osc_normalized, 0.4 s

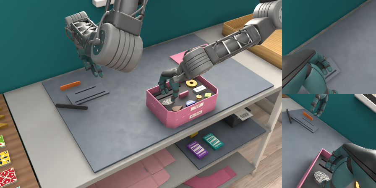R -32 166 865, 0 1 -100, 100 1 0, 33, tips 15 23 125, 23 70 125, 7 71 126, -10 40 66. L 189 343 890, -51 -11 -85, -86 14 50, 47, tips 15 -15 124, 24 -78 125, 6 -78 125, -10 -40 66. Base. Camera -688 683 1560, 66 -40 -64, -52 -86 0

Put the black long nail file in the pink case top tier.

[0.000, 0.000, 0.000, 0.000, 0.000, 0.000, 0.33, 0.000, 0.000, 0.000, 0.000, 0.000, 0.000, 0.000, 0.000, 0.000, 0.000, 0.000, 0.000, -0.017, 0.245, 0.062, -0.146, -0.243, -0.345, 0.02, 0.000, 0.000, 0.000, 0.000, 0.000, 0.000, 0.000, 0.000, 0.000, 0.000, 0.000, 0.000, 0.000, 0.000, 0.000]
